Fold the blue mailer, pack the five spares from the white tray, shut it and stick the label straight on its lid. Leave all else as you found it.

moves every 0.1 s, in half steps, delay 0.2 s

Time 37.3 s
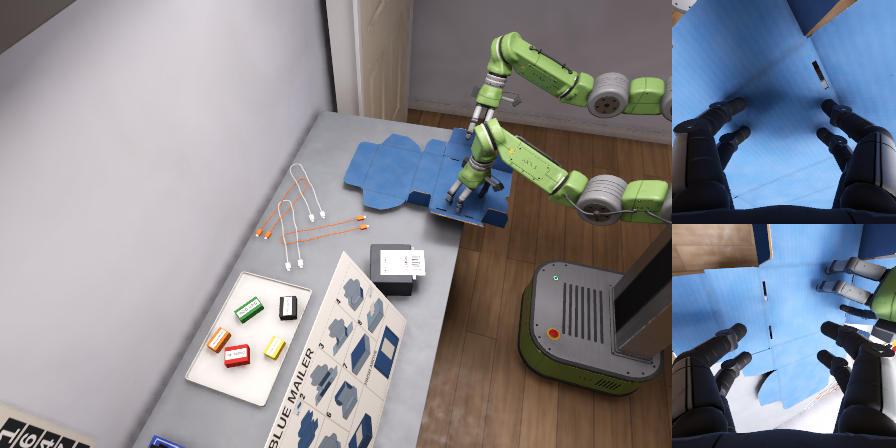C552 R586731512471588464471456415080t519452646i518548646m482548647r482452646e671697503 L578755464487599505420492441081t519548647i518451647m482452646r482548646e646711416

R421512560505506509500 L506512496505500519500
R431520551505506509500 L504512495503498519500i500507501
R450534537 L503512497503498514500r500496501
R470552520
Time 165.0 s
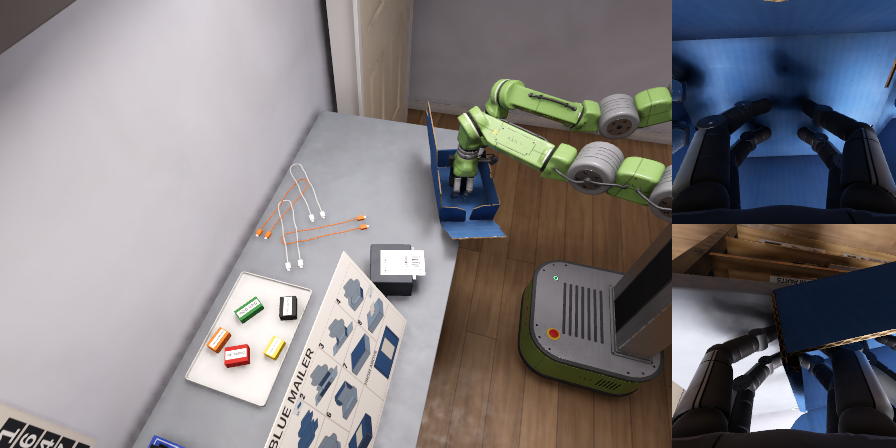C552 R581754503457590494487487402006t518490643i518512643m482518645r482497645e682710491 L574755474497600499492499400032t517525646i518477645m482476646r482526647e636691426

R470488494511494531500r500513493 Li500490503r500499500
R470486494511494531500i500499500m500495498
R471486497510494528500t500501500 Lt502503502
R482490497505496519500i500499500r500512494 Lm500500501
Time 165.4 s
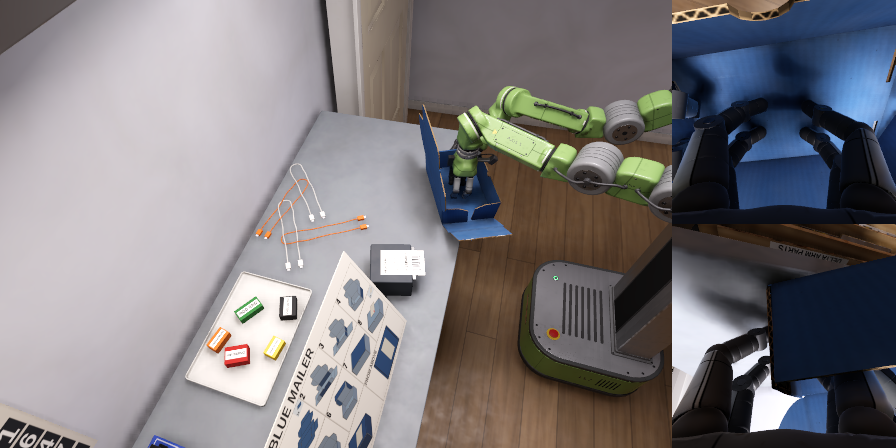C552 R575752503440580497494492400007t518489643i518512643m482518645r482497645e687715489 L574755474496600500492499400036t518526647i518474646m482471647r482527647e636692426

R488490497502498510500 Lm500502500
Lt501504501m500503499
Lm500504499
L510528496
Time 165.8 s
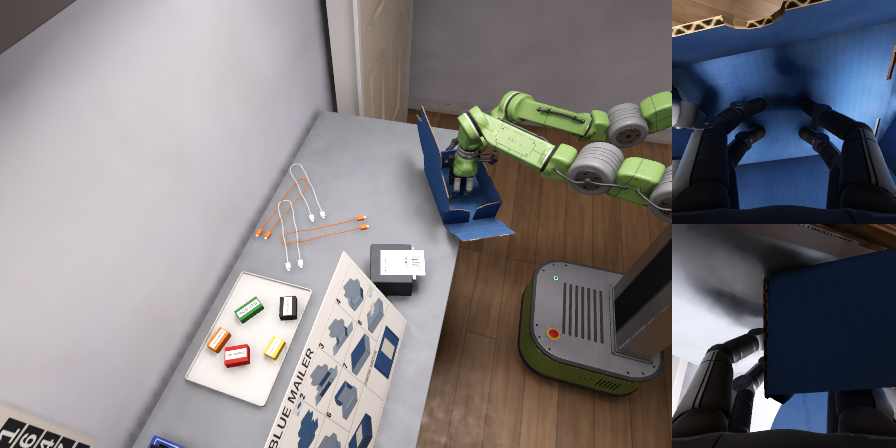C552 R573752503435576498497495400008t518490643i518513644m482519645r482497645e688716489 L574755474497600500492500400037t518526647i518473646m482472647r482526647e636692426

R496494498 L508514497
L503496497502498501500i500493503
R498496499i500497499m500493498r500510495 L493476501507494505500i500494503
L484454508515490511500t500500499
R505500498 L470438514530482517500t499498499i500504499
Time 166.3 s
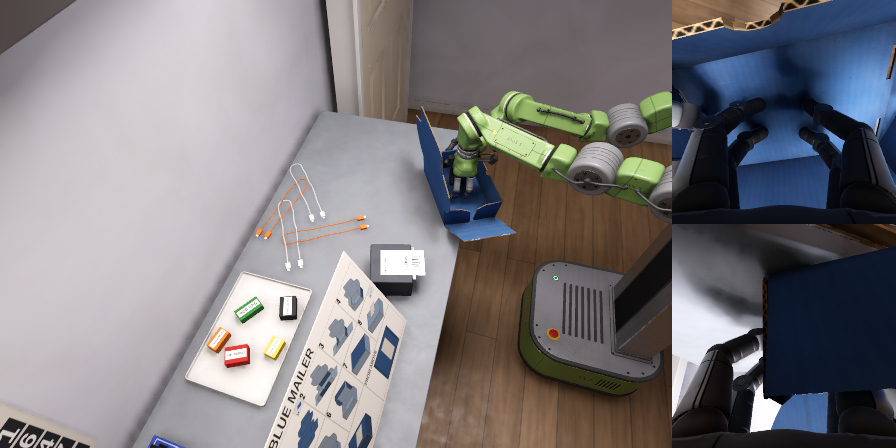C552 R572752503434575498497495400008t518490643i518513644m482519645r482498645e689716489 L574755474497600501493501400044t519529648i518469648m482474646r482526647e637691425

R507500499 L458434517542476520500t499497499i500507498
L455436524543474520500i500506497
L460448533536476517500
L473470549521486511500i500501499
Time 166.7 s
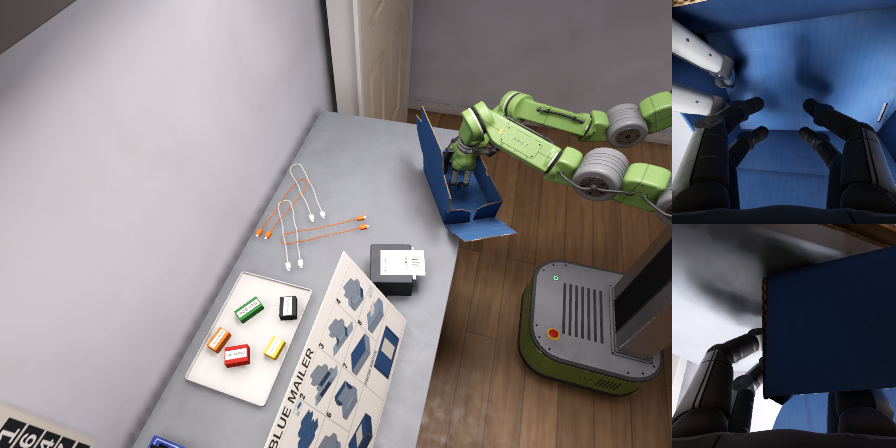C552 R573752503434575498497495400008t518490643i518513644m482519645r482498645e689716489 L566742478484596522505523403039t518527647i518472648m482474646r482526647e639693420

R500500500 L484488563510494506500
L493502553
L500514530
L504520512
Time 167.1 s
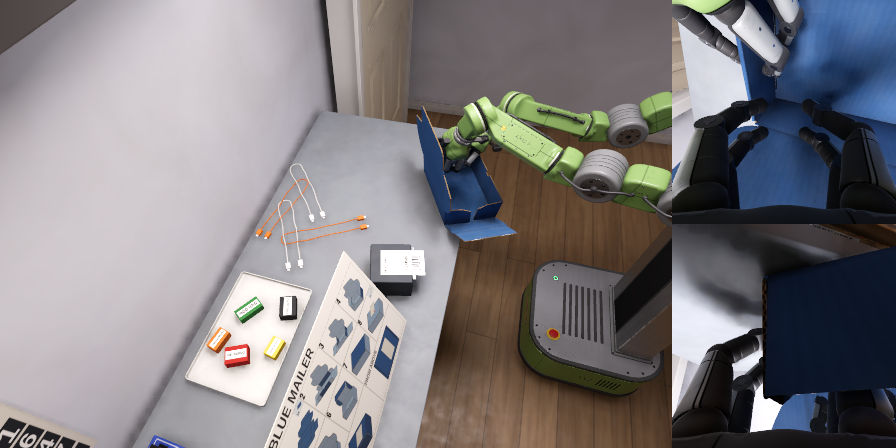C552 R573752503434575498497495400008t518490643i518513644m482519645r482498645e689716489 L560736489475591533512537408036t518526647i518474646m482474646r482526647e637692424

L504522502
L502524496
L502530494
R493498497501494498500 Li500504501
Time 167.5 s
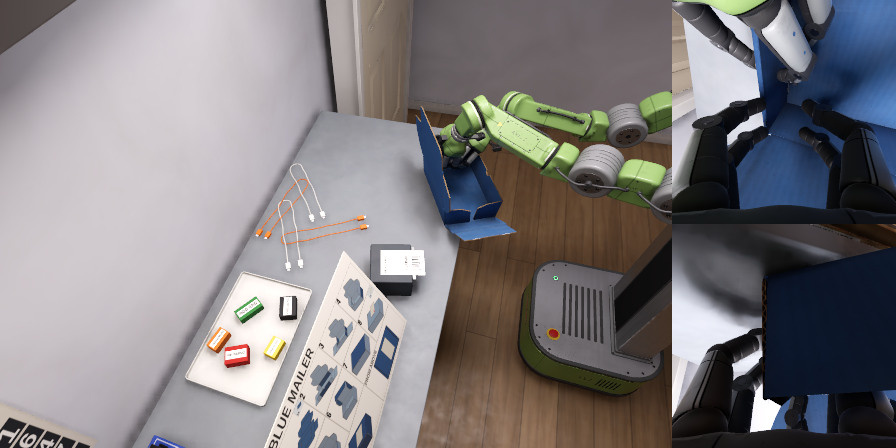C552 R573752503434575498497495400008t518490643i518513644m482519645r482498645e689716489 L560739493474590534512538408039t518526647i518471646m482474646r482526647e637692424

R484498497500488496500
R478498495500486496500 L503524497i500506502
R476496496500486496500 Li500508501
R476496494500486496500 L504518495i500510500
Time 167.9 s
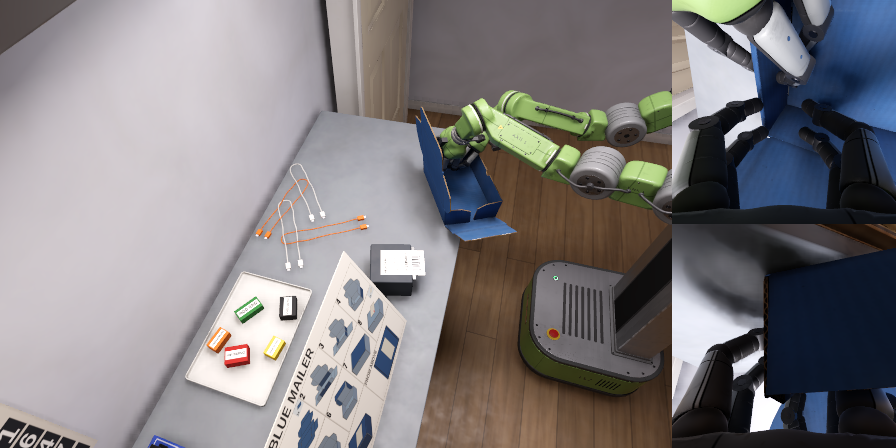C552 R571752502436577495502495400007t518490643i518513644m482518645r482497645e685715490 L560740493474590535512539409042t518526647i518468647m482474646r482526647e637693424

R477496497502486496500 L505512493496502498500i500512499
R479496498502486496500t500499500 Li500512498
R481496499502488496500 Li500512497m500503500
R487496499501492498500 Li500513497
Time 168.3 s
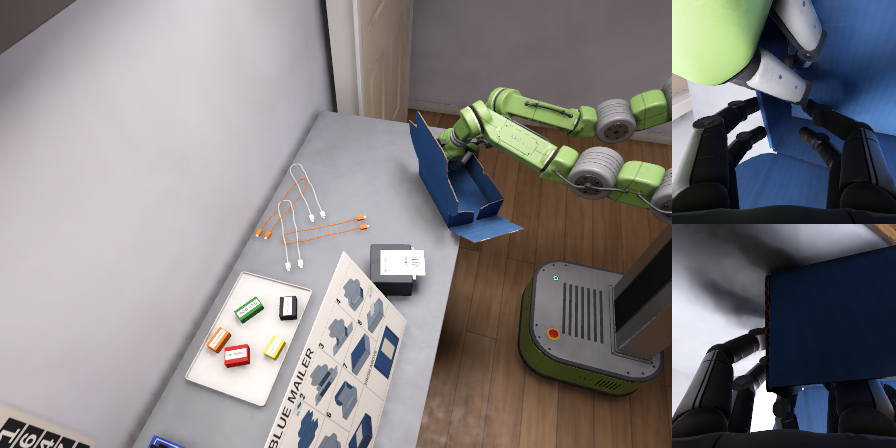C552 R566752501439579488512495401008t518490643i518514644m482520645r482499644e679712492 L560743493474590534512538408041t518526647i518469649m482472647r482526647e637693424

R494496500500498500500 L506502496i500513496m500503500
Li500514496m500503500
Li500514496
R499498502 Li500514495
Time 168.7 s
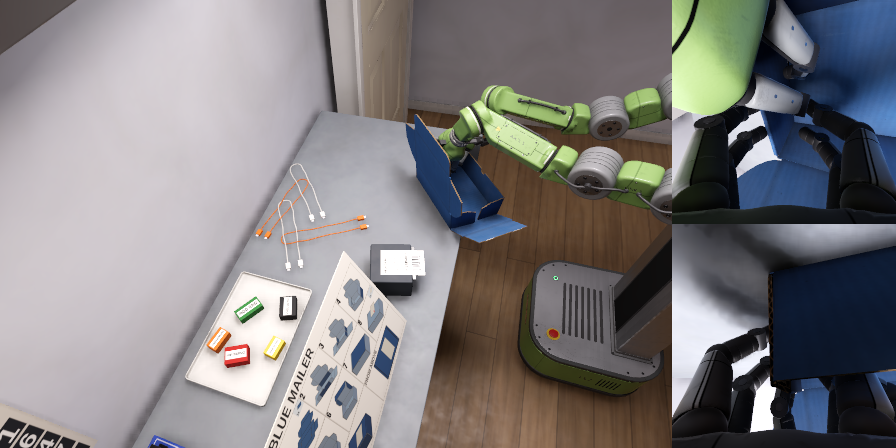C552 R565752501441579485517494402010t518489643i518515644m482520645r482499644e677711492 L560742493474590534512538408040t518527647i518471648m482474647r482526647e637693424

Li500515495
Lt500498499
Li500515494
Lm500502499
Lt501497499i500516494
Lm500502499
Lt501497500i500517495
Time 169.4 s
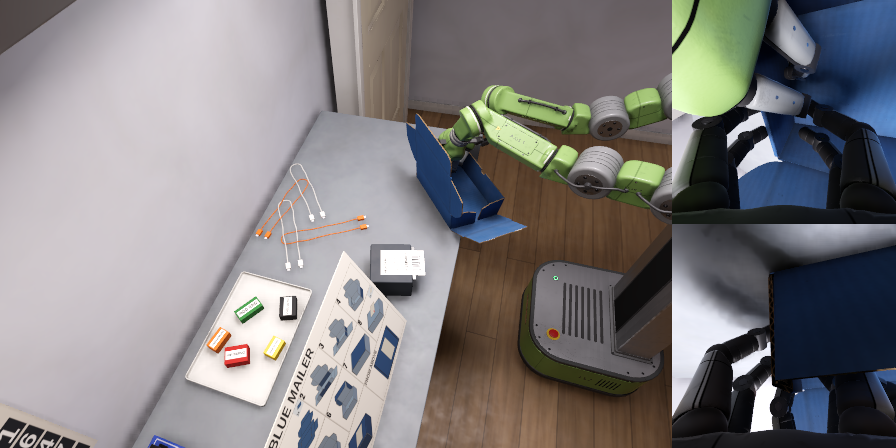C552 R565752501441579485517494402011t518489643i518516645m482521645r482500644e677711492 L560743493474590534512538408039t519527647i518472647m482474646r482526647e637693424

hold
Lt500497500
Li500518495
hold
hold
Lt500496499i500519494
hold
Li500520494
Lm500501500
hold
Li500521494
hold
Lt499495500
Lt499495499i500521493
hold
Li500522493
hold
hold
Lt501495499i500522492
Li500523492
hold
Lt500494499
hold
Li500524492
hold
Lt500494498i500524491
hold
Li500524491m500501500
Lm500500501
Li500525491m500500501
Lm500499500
hold
hold
Lt500493499
hold
hold
Li500526490m500501500
hold
hold
Lt501493498
hold
hold
Lt500493498i500527490
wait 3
Rt500503499i500490496m500487496r500511494 L499482493i500527489
Rt500512494i500477489m500474489r500522485 L495460491
Rt500519489i500467480m500463480r500531475 L495438487t499492498i500527489
